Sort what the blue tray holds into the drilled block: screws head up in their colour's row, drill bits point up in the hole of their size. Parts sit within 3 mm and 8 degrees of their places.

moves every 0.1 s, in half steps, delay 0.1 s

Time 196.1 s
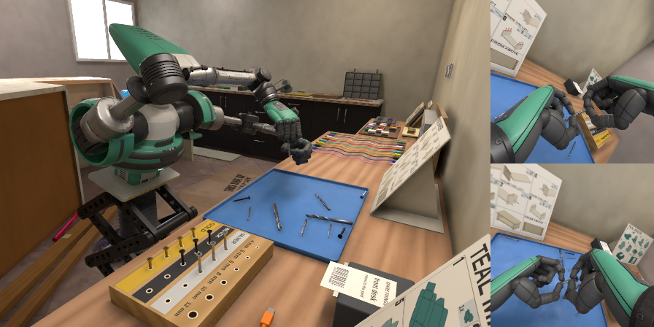C519 R535559474512599501561493421000t518536606i519552608m506544567r490541560l478540555e451512434 L535565474437509423423500564000t518464606i519446608m506455564r490457557l478459552e504569599

Rt500503499r500501499l500500499 Lt500508500i499490500m500501504r500500502l500501502
Lm500500506r501503504l501502503
Lt500504500i499493500m500500506l500501505
Li499497500m500500506r500500502
R496498497 L502498504r500500502l500500503e496508502
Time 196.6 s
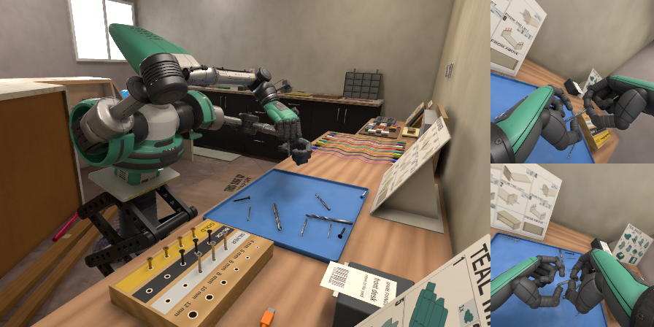C519 R535559474512599501561493421000t518536606i519552608m506544567r490542559l478541554e451512434 L535565474437509423423500564011t518472606i518436608m506456570r490460561l479461555e504569599

R495498494 L507498510r500500502e495510503
R491496491 L512498516m500500501r500500502l500500502e493510504
R489496487 L516496519r500500502l501500501e494506505
R484496477 L520498522r500500502l501500501e496506502
R479494461498500501500 L527504522504502503500m500500501r500500502e501506497
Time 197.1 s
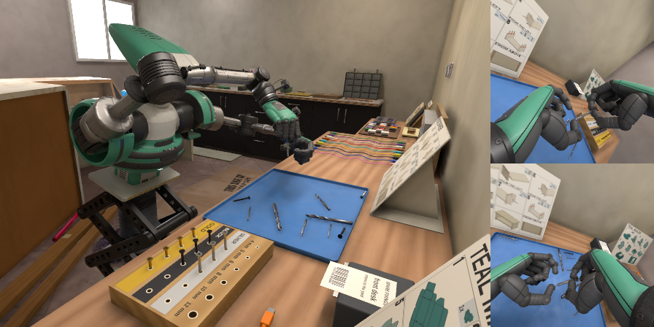C519 R533559473512599501561493421000t517536606i519552608m506544567r490542559l478541554e450511432 L537564477437509423423500564011t518472606i518434608m506456574r490459563l478461559e503570599

R466490436496500502500e462488450 L539510521513506509500r500500502
R454490411497500504500e446488431 L551518517527512513500
R441490386496500504500e428494413 L563526514541512520500
R433490366496498504500e413502405 L573532513554508522500
R429494357494498505500e402510406 L578536513565502523500
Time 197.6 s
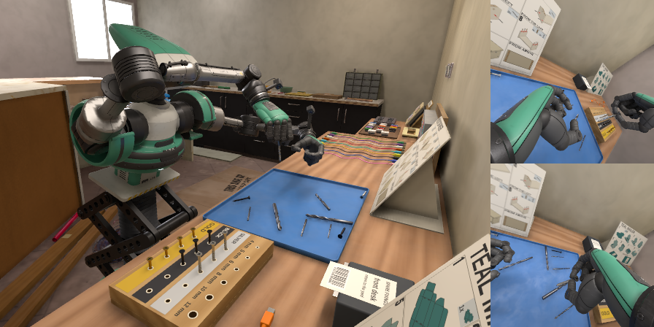C519 R524557455511599499561492421000t517536606i519552608m506544567r490542559l478541554e439509418 L548568482431515429428483567011t518472606i518434608m506456574r490460566l479461559e507570594

R428498355495498507500e396520413 L578534513572494520500
R426502356495498507500e394530421 L571532512574486514500
R426510356495498507500e393542428 L567532514573478508500
R426516356494500505500e392548440 L562526512572472502500
R427524358494500505500e395554451 L559526511569466495500
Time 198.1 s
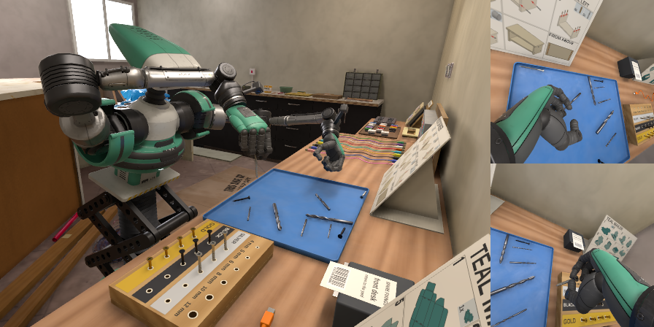C519 R506557419507600495563492423000t517536606i519552608m506544567r490542559l478541554e413515396 L567578485431542441431439538011t518472606i518434608m506456574r490460566l479461559e518560576

R427530358494500505500e398562461 L555524508566460489500
R430534359494498505500e400568469 L553522507563454482500
R430542363494498505500e407570479 L548522507557452476500
R431544365494500505500e416568488 L546522506553450472500
R437544377496500504500e431558496 L541524506547448468500
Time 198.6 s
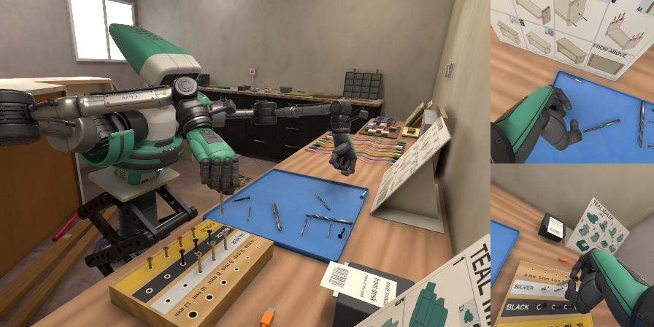C519 R489565383503599490564491424000t517536606i519552608m506544567r490542559l478541554e388531387 L582585488456577453423441475011t518472606i518434608m506456574r490460566l479461559e521549562

R448540394495500503500e445548501 L539524503542448463500
R462532423 L537524502538450459500
R477528453496500502500 L534524501532452457500
R488524477 L528522502527458460500
R496522491 L521518501519466466500
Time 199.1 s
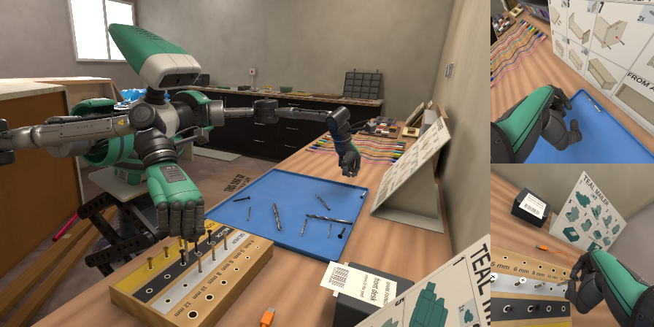C519 R477574360500599487565490424000t517536606i519552608m506544567r490542559l478541554e375542387 L594591491500597474434481428011t518472606i518434608m506456574r490460566l479461559e522546551

R497518499 L513512500513476476500
R499512503 L507506501506486486500
R501508502 L503504501
hold
R500500500 L500500500500500500500
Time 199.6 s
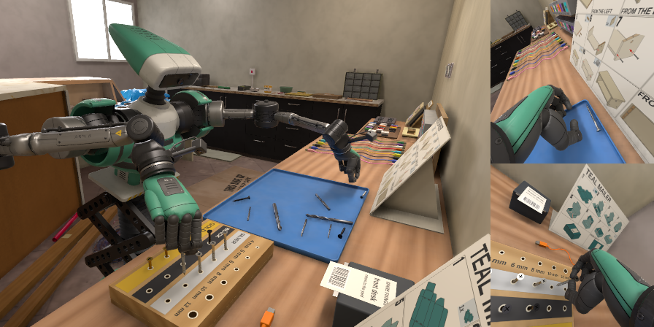C519 R476579359500599487565490424000t517536606i519552608m506544567r490542559l478541554e375543387 L598594491522597486447500415011t518472606i518434608m506456574r490460566l479461559e521548544

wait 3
L500500500
Lt500497500i500503500
R500502504498500501500 L504504496t500498500i500502500m500500499
R502508508497500504500 L508506489t500496499i501504499m500500497r500500497l500500498
R503514510 L516514483500502500500t500501500i500501500m499500500r499500500l500501500
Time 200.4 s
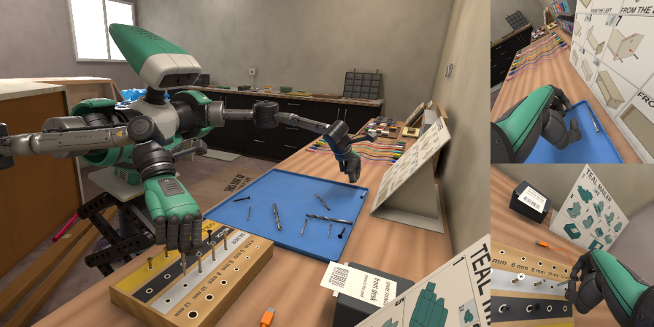C519 R476579359499599486565490424000t517536606i519552608m506544567r490542559l478541554e375543387 L599595491522597486447500415008t518470606i518436608m507456574r490460566l479461559e521548543

R504516507497500504500 L523520479t500499499i500503499m500500499r500500499l500500499
R501516502 L524528477500504500500t500500501i500500501m500500502r500500502l500500501
R501514497 L521530479t500499500i500502500m500500501r500500501
R499514494 L515530486t500500501i500499501
R497512495 L509528491i500499500
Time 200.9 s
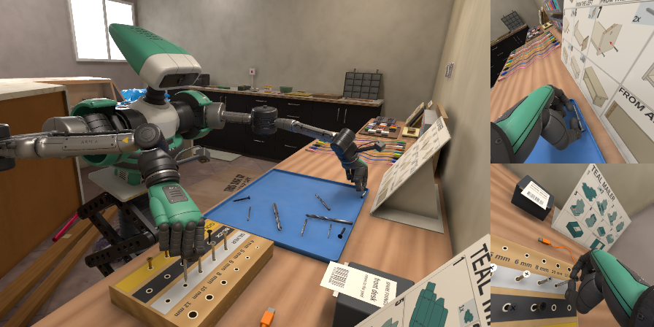C519 R477583360497599484565490425000t517536606i519552608m506544567r490542559l478541554e376543387 L604601486521597485445499416006t518469606i518438608m506457574r490460566l479461559e519551533

R496514497 L503524496
R498514501 L500516500
R501510502
L497510504
L494510505t499501501
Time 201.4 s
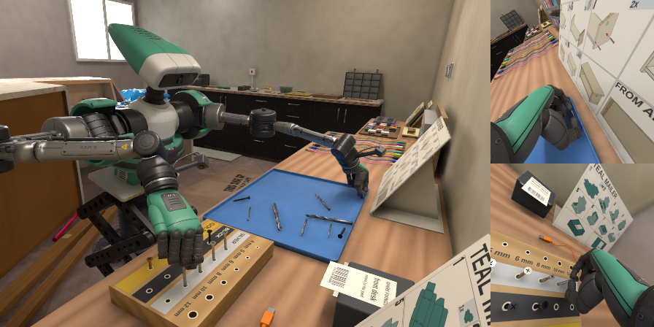C519 R476586359498599484565490425000t517536606i519552608m506544567r490542559l478541554e375544387 L605604485522596485445499416006t519468606i518437608m506456574r490460566l479461559e518554530

L490508507t498502501
L490508507
L493504504
L495504503
hold
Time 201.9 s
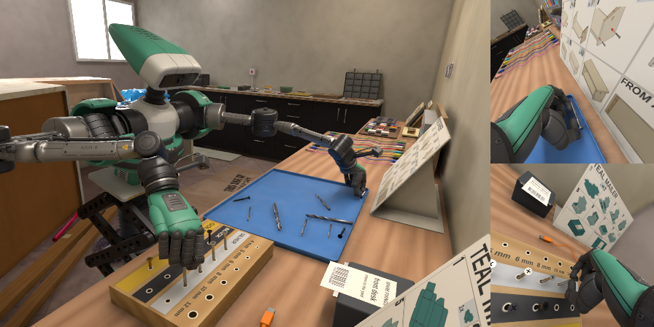C519 R476586359497599485565490425000t517536606i519552608m506544567r490542559l478541554e375544387 L603605486522596485445500416007t517469606i518437607m506456574r490460566l479461559e519554534

L498498501i499500501
L500492500
L500486500t500501501
L500484500t501500500
L498488501
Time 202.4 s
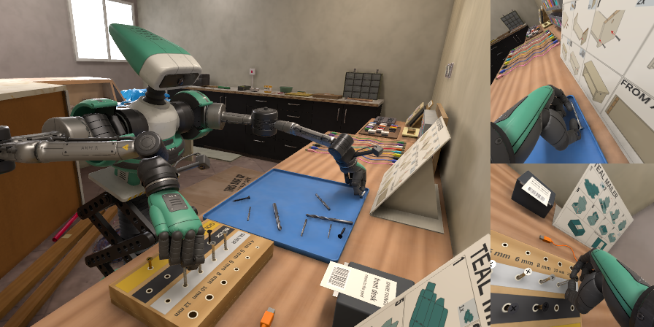C519 R477586359497599485565490425000t517536606i519552608m506544567r490542559l478541554e375544387 L603603486522597486445500416008t517470607i518437608m506456574r490460566l479461559e520553534

hold
hold
hold
R500506500
R500512500
R498520501
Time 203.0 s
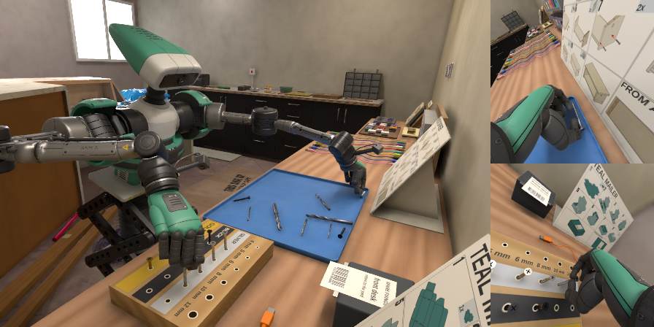C519 R477586359497599484565490425000t517536606i519552608m506544567r490542559l478541554e375544387 L603602486522597486445500416008t518469607i518437608m506456574r490460566l479461559e520553535

R498522501
R500520500
R500516500
hold
hold
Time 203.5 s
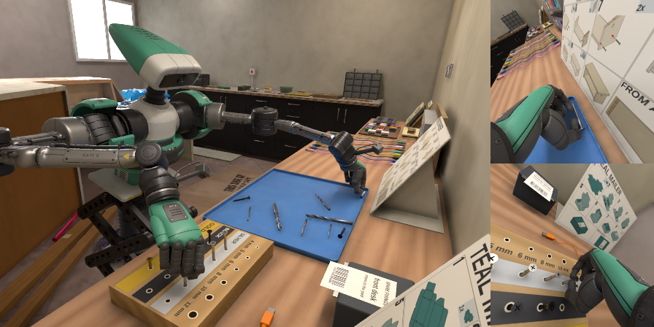C519 R477591359497599484565490425000t517536606i519552608m506544567r490542559l478541554e375545386 L603602486522597486445500416008t518469607i518437608m506456574r490460566l479461559e520553535

hold
Rt501503499i500498499
R500502500
L502500499
L504500500
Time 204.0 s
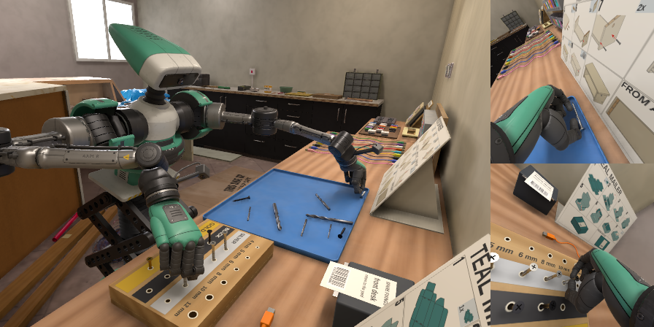C519 R477591359498599484565490425000t517536606i519552608m506544567r490542559l478541554e375545386 L603602486522597485445500416008t518469607i518437608m506456574r490460566l479461559e520553535

L506504499502498499500
L509506500502496499500
L509510500
L510510502500496500500
L507510501
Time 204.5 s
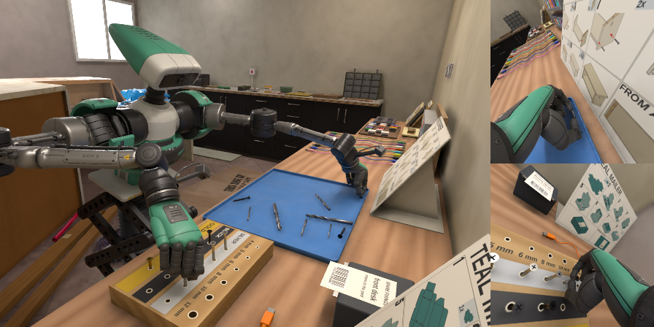C519 R477591359498599484565490425000t518536606i519553608m506544567r490542559l478541554e375545386 L605604486522597487447500415007t518469607i518437608m506456574r490460566l479461559e519554531

L503508501
L498508501
L496508502
L493508504t499500501i500500499
L490508507
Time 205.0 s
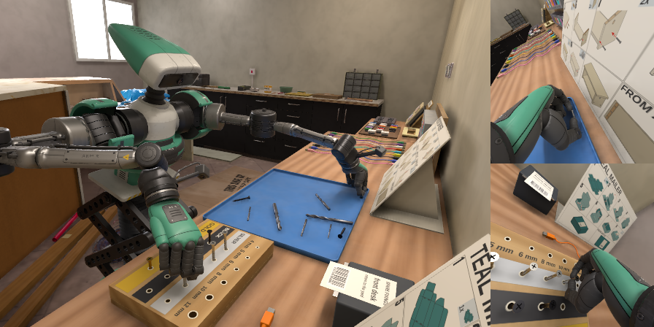C519 R476591359498599484565490425000t518536606i519553608m506544567r490542559l478541554e375545386 L605604487522597486448500415007t518469606i518437608m506456574r490460566l479461559e518554530

L490506507e507492523
L492504506t499501501
L495502503
Lt500501500
L498494501
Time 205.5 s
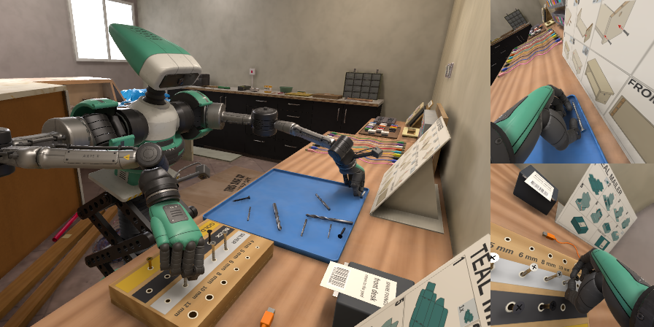C519 R477591359497599484565490425000t518536606i519553608m506544567r490542559l478541554e375545386 L603605488522597487448500415007t517469607i518437607m506456574r490460566l479461559e520553534

L500490500
L500486500
L500486500
L500488500
hold
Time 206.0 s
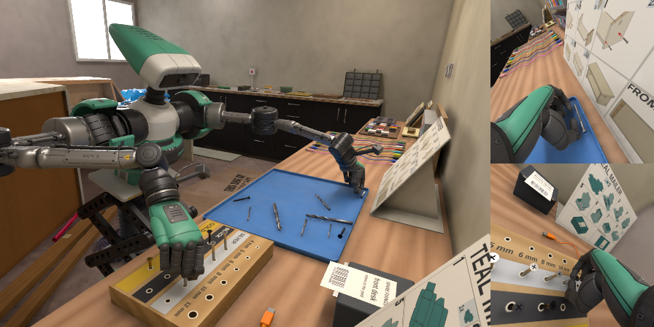C519 R477591359498599485565490425000t518536606i519553608m506544567r490542559l478541554e375545386 L603603488522597487448500415007t517469606i518437607m506456574r490460566l479461559e520552535

hold
hold
Rt500501500 L501500497
Rt500500501i500499500 L504502494500498500500
Rt500499500i500501500 L508504489500494500500
R500498500t500498500i500502500 L511506486500492500500
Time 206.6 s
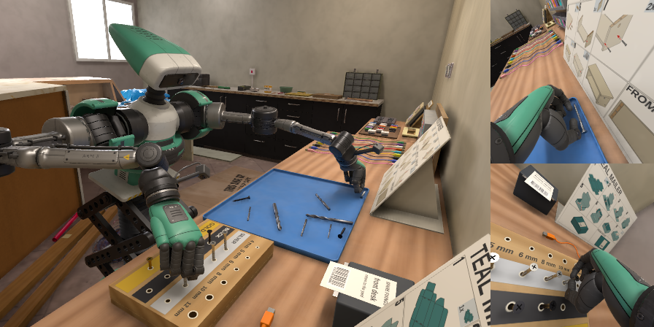C519 R477591359498599484565490425000t517536606i519553608m506544567r490542559l478541554e375545386 L603602488522597487448500414007t517469606i518437607m506456574r490460566l479461559e519552533

R500492500t500497500i499503500 L511508486500492500500
R500484500t500496501i499503500 L506508490
R501476502500498500500t500492500i499511500m500500502r500500502l500500502 L503508496
R503472505t500492500i499512500m500500505r500498503l501498503 L502510499
R509466518500496500500t500495500i499510500m500500505r500498504 L501512502
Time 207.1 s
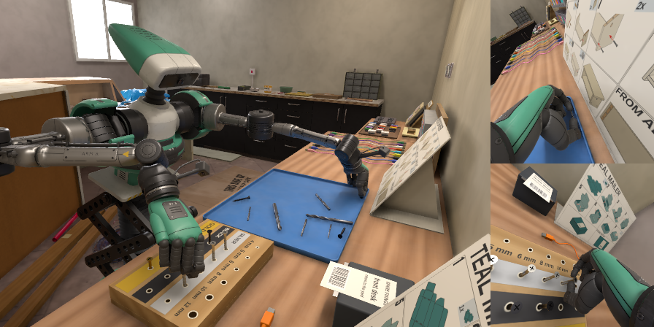C519 R476589359497599485565490425005t517531606i518558608m506544567r490542559l478541554e375545386 L605604485523597488452500412007t517469606i518437607m506456574r490460566l479461559e515554522

R518464536500494500500t500499500m500500505r500498503l501499504e514478502 L500512500
R530454561500490500500r500500502 L498512501502498499500
R541444582500488500500m500500502r500500502l500500502 L498512501
R549438599502486499500l500500501 L496512504t500501502
R553432607502484499500r500500502 L494512505
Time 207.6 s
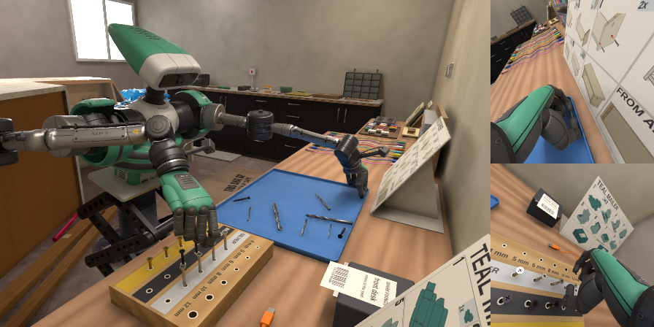C519 R481579370499599484570490429014t517526606i517568608m506543573r490540564l479539559e379539386 L605604485523596487453500412006t518468605i518437607m506456574r490460566l479461559e515554522

R556428613502482499500e560440508 L492510506
R556428613502482499500e563436514 L492510506t499502502
R553428612502482499500e563436520 L494510505t498502502
R553430612502482499500e566438525 L496510504
R553432607502482499500e566442530 L495504503t498502502
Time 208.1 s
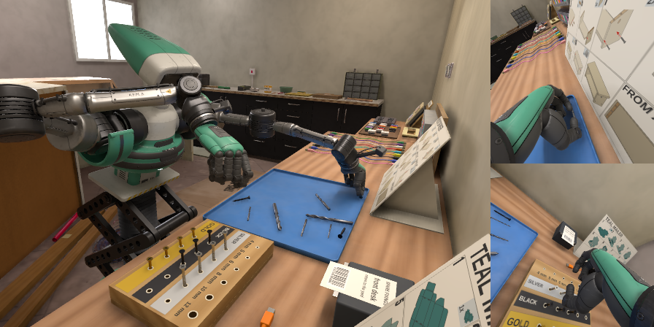C519 R494561398502599485579490440014t517526606i517568608m506543574r490540566l479539559e394525389 L603604486523596487453500412006t518468606i518437607m506456574r490460566l479461559e517554528

R550436600502484499500e563448533 L495498503
R541448582502486499500e551460531 L495492503
R529458564502490499500 L495488503
R517474539502494499500 Lt500500499
R508486521
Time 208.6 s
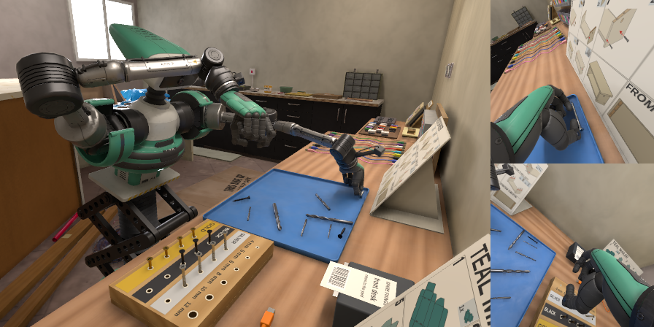C519 R505547421504599486586490450014t517526606i517568608m506543574r490540566l479539559e409513396 L602603487523597488453500412008t517470608i518437607m506456574r490460566l479461559e519553531

R503496505502498499500 L498498501t501499498
L498500501t501499499
R499500498
hold
hold
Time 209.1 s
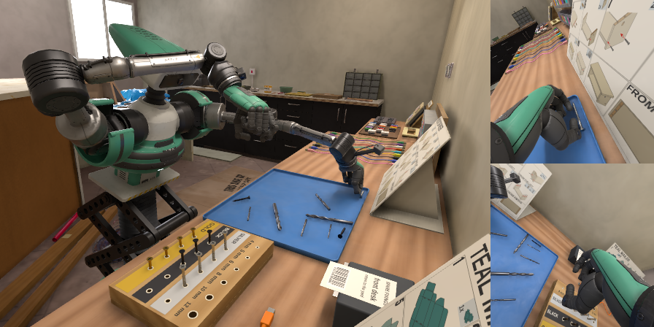C519 R507546423504599488587490452014t517526606i517568608m506543574r490540566l479539559e410513397 L602603487523597488453501412007t518469606i518437607m506456574r490460566l479461559e519552532

L504500498500502500500
L509502496500504500500
L513504494500506500500
L515506495500506500500
L513506496
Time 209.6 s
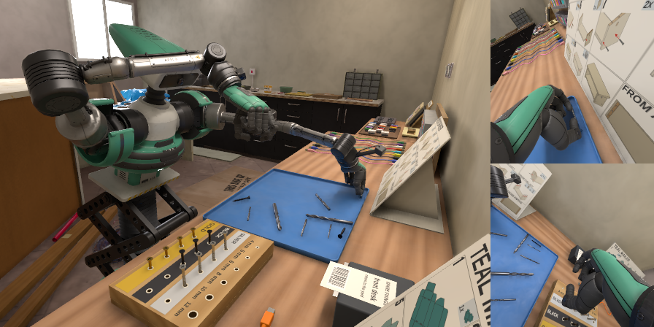C519 R507546423504599488587490452014t517526606i517568608m506543574r490540566l479539559e410513397 L604603486523597488451501413007t518469606i518437607m506456574r490460566l479461559e518553530

L509508496500502500500
L504510498
L500512500
L500514500
L500514500t499501501
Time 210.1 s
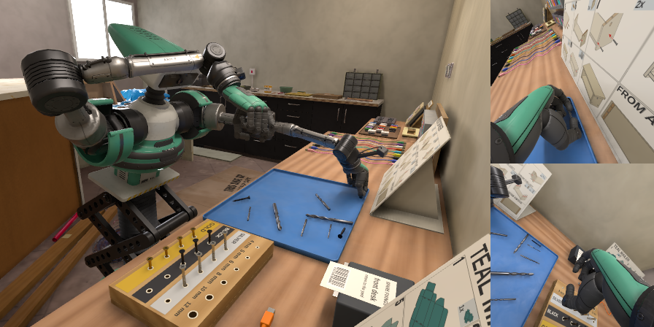C519 R506545423504599487587490452014t517526606i517568608m506543574r490540566l479539559e410513397 L605604485523597487449500414006t518468606i518437607m506456574r490460566l479461559e517554526

L500516500
L497516504
L496518504t499502502
L492518506
L487518506t498502502
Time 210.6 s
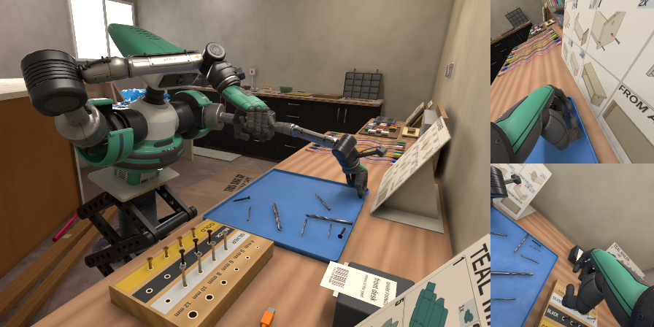C519 R506546423504599487587490452014t517526606i517568608m506543574r490540566l479539559e410513397 L604604486523596486449500414006t519468605i518437607m506456574r490460566l479461559e517554528

L483516511
L481516512t495503503
L481516512
L481512512t497504503i500500501
L481510512
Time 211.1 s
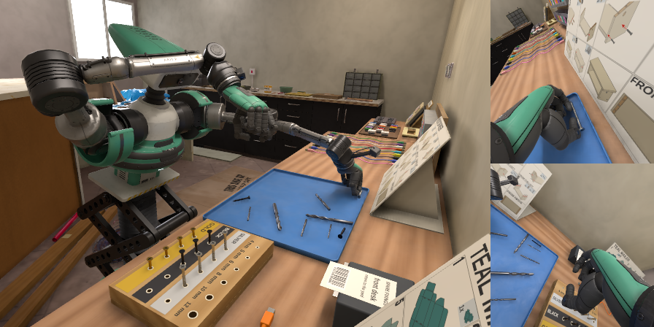C519 R506546424504599488587490452014t517526606i517568608m506543574r490540566l479539559e410513397 L600605488523596487449500414007t516469607i518437607m506456574r490460566l479461559e520554536

L485504510t499502501
L486506507e502492517
Lt500501500
hold
hold
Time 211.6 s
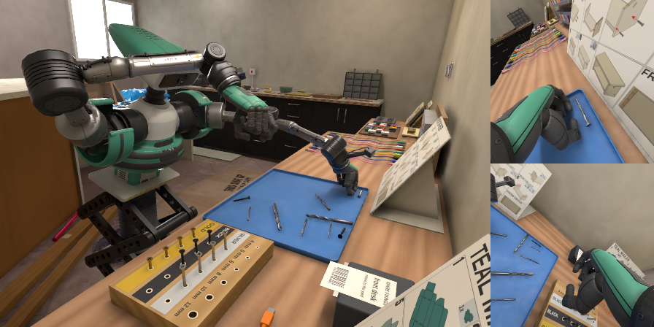C519 R506546423504599488587490452014t517526606i517568608m506543574r490540566l479539559e410513397 L598606490523597487449500414008t517470606i518437608m506456574r490460566l479461559e521552541

hold
L498498501
L500494500t499500501
L502488499
L505482497t500499500
L513482494
L520488490t501499499
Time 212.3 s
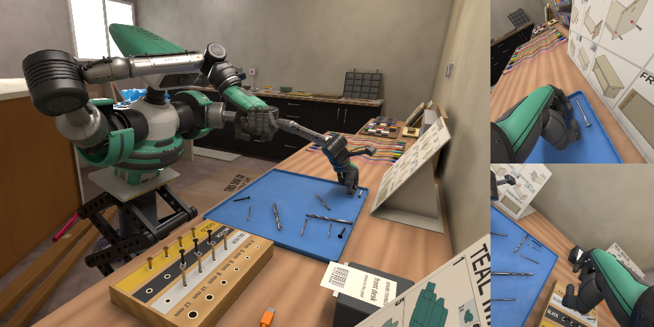C519 R507546423504599487587490452014t517526606i517568608m506543574r490540566l479539559e410513397 L598604489522597487449501414008t517470607i518437608m506456574r490460566l479461559e521552540

L525494488
L527500487
L525504488
L518508491
L509510496
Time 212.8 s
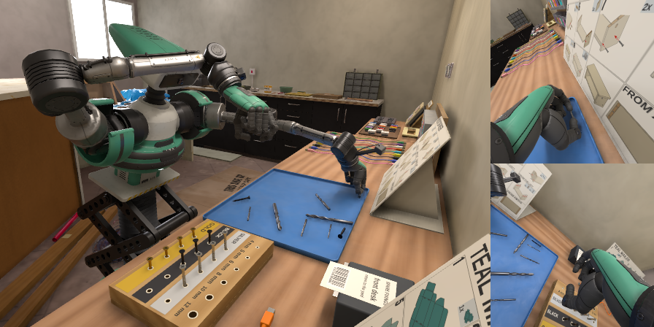C519 R507546423504599487587490452014t517526606i517568608m506543574r490540566l479539559e410513397 L604603486522597487449500414007t518469606i518437608m506456574r490460566l479461559e518553530

L502514499
L501514502
L501512502
L500512500
L498510501t498501501
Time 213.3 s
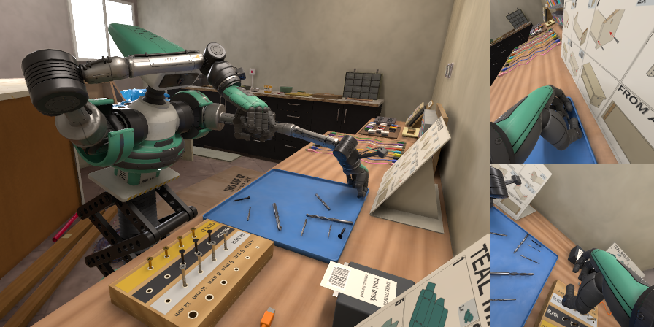C519 R506546423504599487587490452014t517526606i517568608m506543574r490540566l479539559e410513397 L605605486523597487449500414006t519468606i518437608m506456574r490460566l479461559e517554526

L496504502
L494502505
L490504507
L487504509t498501500
L481504512
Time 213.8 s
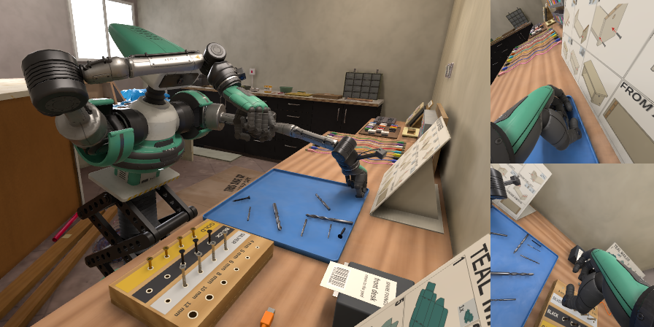C519 R506546423504599488587490452014t517526606i517568608m506543574r490540566l479539559e410513397 L604606486522597487449500414007t518469607i518437608m506456574r490460566l479461559e518554529

L477504512500502500500
L478504513
L478504513t498500501
L481504512
L484504508
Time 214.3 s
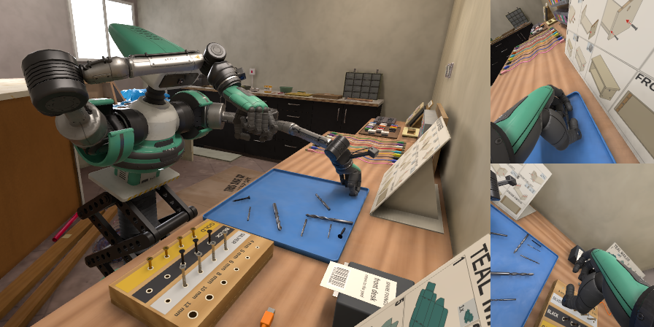C519 R506546423504599488587490452014t517526606i517568608m506543574r490540566l479539559e410513397 L600606489523597487449500414007t518469606i518437608m506456574r490460566l479461559e521553539

hold
L495504503
hold
hold
hold
L498498501t497501500
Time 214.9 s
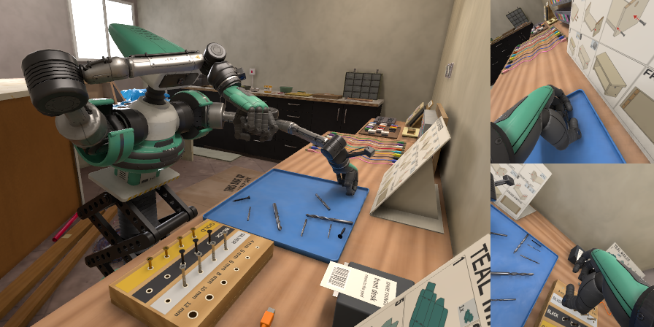C519 R507546423504599488587490452014t517526606i517568608m506543574r490540566l479539559e410513397 L598606490522597487449500414007t518469607i518437608m506456574r490460566l479461559e521553542

L498492501
L500484500
L501476502e501482502
L501470502501502502500t502500500
L500472504500508504500
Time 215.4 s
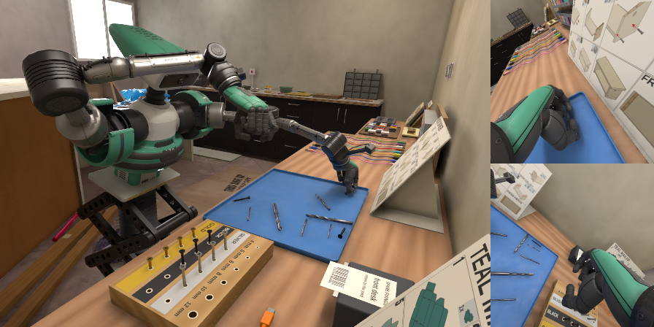C519 R507546423504599488587490452014t517526606i517568608m506543574r490540566l479539559e410513397 L598602490522597487449500414007t515469607i518437608m506456574r490460566l479461559e521552542

L503478505499520512500
L505484511500534518500
L509490513501550524500
L511492517499562525500
L511494517498570523500
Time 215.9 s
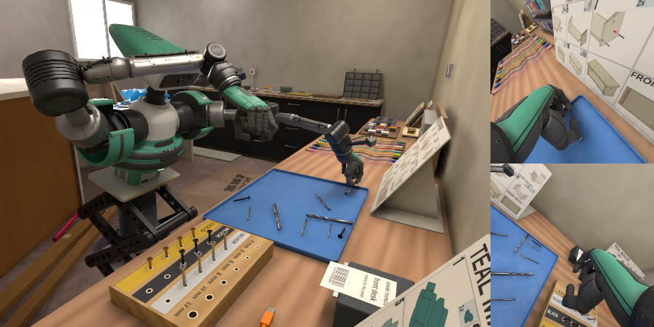C519 R507546423504599488587490452014t517526606i517568608m506543574r490540566l479539559e410513397 L598598492505599484428492431007t517469607i518437608m506456574r490460566l479461559e522549547

L509494518498574519500
L507496519498576510500e499498552
L506496517497576504500
L504494518498576496500
L504494518498574492500
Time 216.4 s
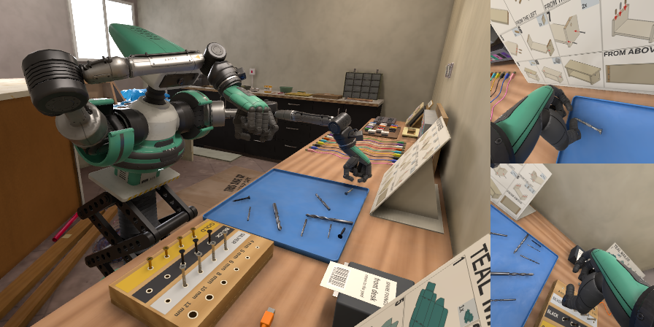C519 R507546423504599488587490452014t517526606i517568608m506543574r490540566l479539559e410513397 L600597496485598487402483488007t517469607i518437608m506456574r490460566l479461559e522549559

L504494516499570485500
L503494514500564482500
L500496513499552480500
L499496512501538484500
L499498507499522489500
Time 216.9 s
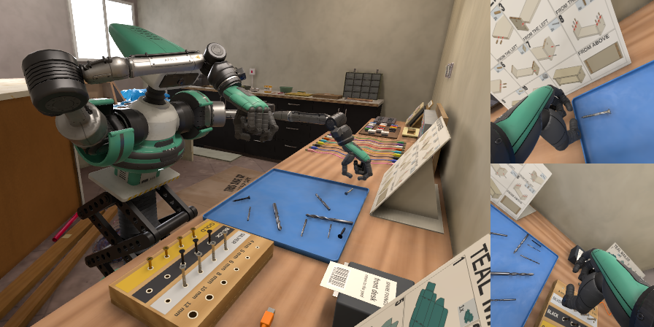C519 R507546423504599488587490452014t517526606i517568608m506543574r490540566l479539559e410513397 L601595500493600493408497540007t517469607i518437608m506456574r490460566l479461559e520552571

L499500503499512494500
hold
L500498500
hold
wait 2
L497502495500504500500
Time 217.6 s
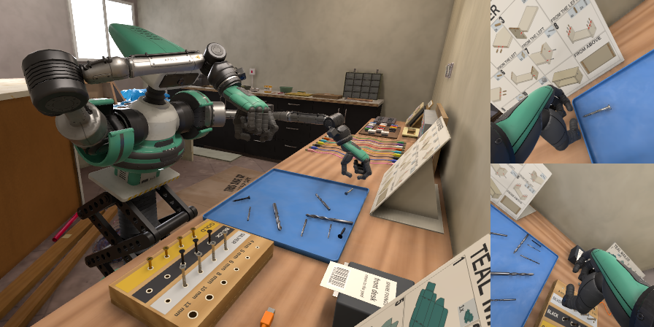C519 R507546423504599487587490452014t517526606i517568608m506543574r490540566l479539559e410513397 L601595501497600493412500547007t517469607i518437608m506456574r490460566l479461559e519553574

L495506489500508500500
L491516482500514500500e500500496
L489522479500518500500
L487528478500520500500
L488532479500518500500
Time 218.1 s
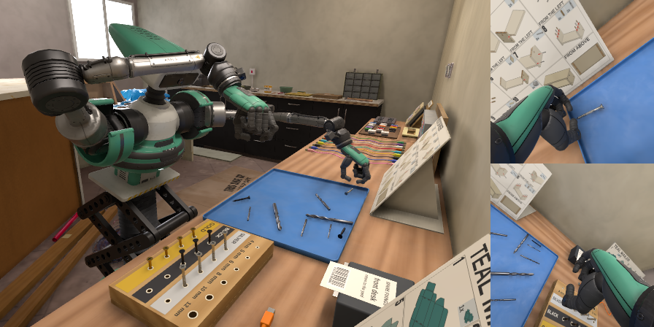C519 R507546423504599487587490452014t517526606i517568608m506543574r490540566l479539559e410513397 L599599497496600494417500556007t517469607i518437608m506456574r490460566l479461559e519553573

L491534487500512500500
L496530491500506500500
L498524496
L500516500
hold
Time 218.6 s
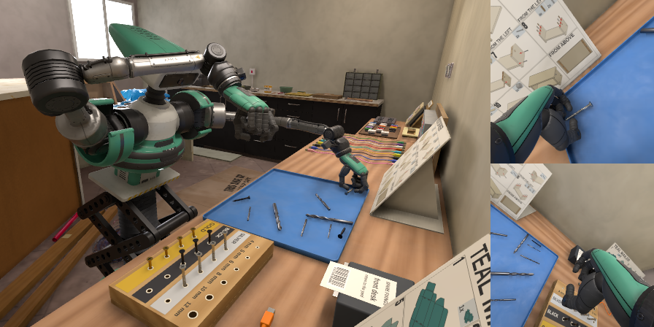C519 R507546423504599487587490452014t517526606i517568608m506543574r490540566l479539559e410513397 L598605495496600494421500562007t517469606i518438607m506456574r490460566l479461559e520556571

hold
L500508500
Lt501500500
Li500499501
Lt500495501i500504501
L498506501
L499504503t500496500
Lt500498500i500505500
